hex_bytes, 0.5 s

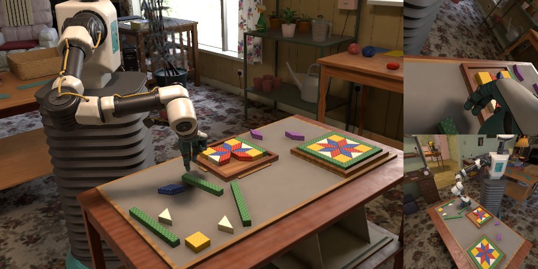R -68 578 1094, 1 100 0, 18 0 98, 41, tips 15 19 124, 24 75 125, 6 75 125, -10 41 66, -22 39 60. Base. Camera 656, -2 41 91, 100 5 0

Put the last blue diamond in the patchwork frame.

9B454A8C781181132C92B800800800800800800800800800800800800800800800800800800
